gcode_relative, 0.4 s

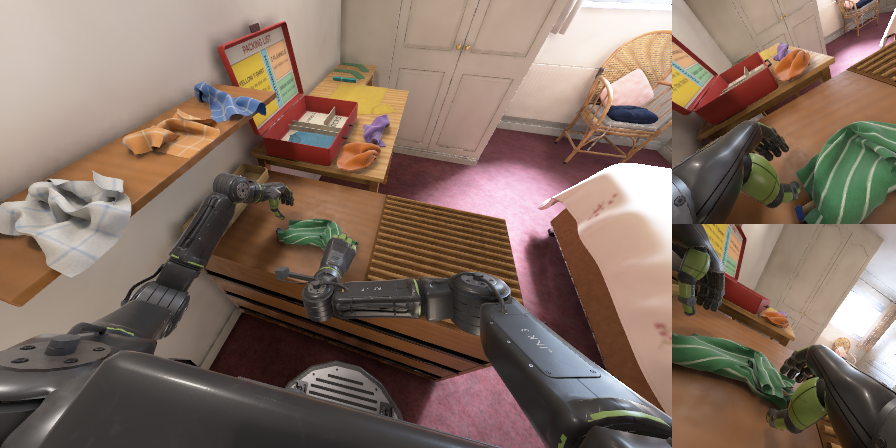R 453 99 744, 51 9 -86, 85 -18 49, 55, tips 15 12 125, 21 82 126, 4 82 125, -13 82 122, -27 84 110. L 570 289 772, 7 -20 -98, -99 11 -9, 46, tips 15 -17 125, 21 -77 126, 4 -77 126, -12 -78 122, -27 -80 109. Base. Head 12 50. Camera 97 18 1314, 63 13 -77, 21 -98 0

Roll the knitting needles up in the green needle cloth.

T1 G91 G1 X6.6 Y-2.3 Z-15.1 A-1.6 B-5.5 C4.8 S56.0
T2 G91 G1 X0.0 Y0.0 Z0.0 A0.0 B0.0 C0.0 S45.6
